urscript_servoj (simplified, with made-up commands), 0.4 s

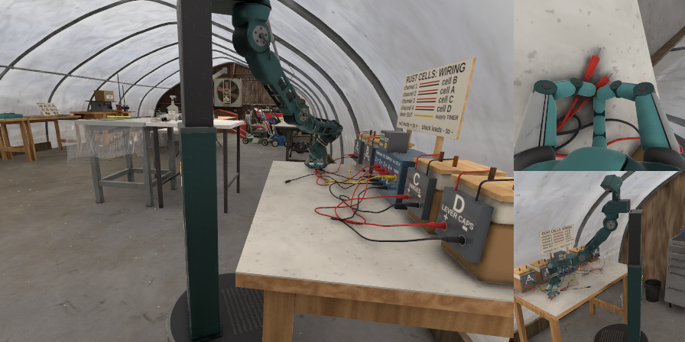R joints -17 37 46 29 -103 2, 529 251 10, 22 49 -84, 96 3 27, 4, tips 0 -15 137, 5 3 134, -8 5 135. Torso joints 710. Base. Camera -205 -926 327, 31 92 -25, 95 -32 2
servoj([-0.2910, 0.6384, 0.8032, 0.5086, -1.7934, 0.0409])
rq_move(249)
set_thumb([0.000, -0.015, 0.137])
set_index([0.005, 0.003, 0.134])
set_middle([-0.008, 0.005, 0.135])
set_torso([0.710])
set_base([0.000, 0.000, 0.0000])

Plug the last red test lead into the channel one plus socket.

servoj([-0.2997, 0.5777, 0.9802, 0.5816, -1.7679, 0.3124])
rq_move(255)
set_thumb([0.000, -0.010, 0.133])
set_index([0.000, 0.000, 0.131])
set_middle([-0.001, 0.001, 0.131])
set_base([0.000, 0.000, 0.0001])
